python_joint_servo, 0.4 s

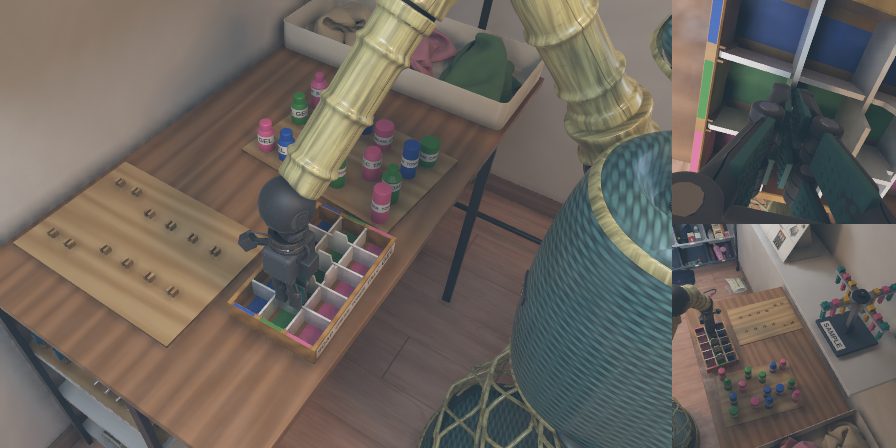R joints 146 -6 35 114 -24 -38 67, 587 92 868, 0 -1 -100, -25 -97 1, 3. Torso joints 499. Camera 362 663 1726, 17 -65 -74, -96 -29 3
arm.servo_j([2.556, -0.099, 0.610, 1.987, -0.426, -0.661, 1.163])
arm.gripper.move(0.003)
torso.move(0.499)

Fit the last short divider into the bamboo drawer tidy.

arm.servo_j([2.555, -0.101, 0.608, 1.990, -0.427, -0.655, 1.164])
arm.gripper.move(0.017)
